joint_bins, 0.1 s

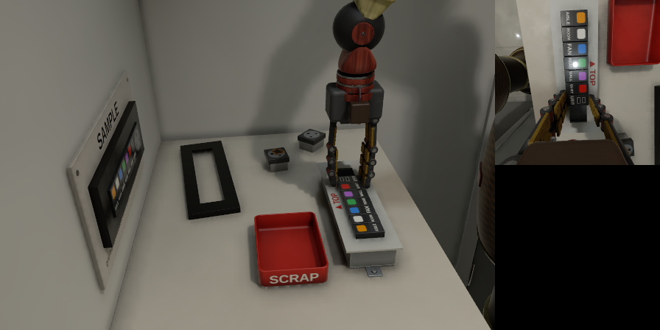R joints -21 11 42 106 0 21 -93, 439 159 66, 0 0 -100, 91 41 1, 46. Torso joints 263. Camera 301 942 544, 35 -79 -50, -92 -38 -5

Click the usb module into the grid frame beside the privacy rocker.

128 128 128 128 128 128 128 114 128
